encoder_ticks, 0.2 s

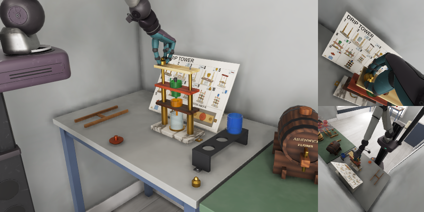R joints 29 35 26 115 57 -6 -73, 547 -28 297, 0 0 -100, 100 5 0, 19, tips 14 28 124, 24 61 125, 6 62 125, -10 42 56, -22 41 51. Torso joints 859. Base. Camera -166 -886 526, 58 73 -36, 77 -64 -4
2376,2450,2339,3353,2691,1976,1216,19,14,28,124,24,61,125,6,62,125,-10,42,56,-22,41,51,859,0,0,2048

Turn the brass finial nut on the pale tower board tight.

2228,2444,2301,3343,3037,1704,1298,3,18,46,119,22,53,122,6,55,122,-10,42,56,-21,42,51,858,0,0,2048
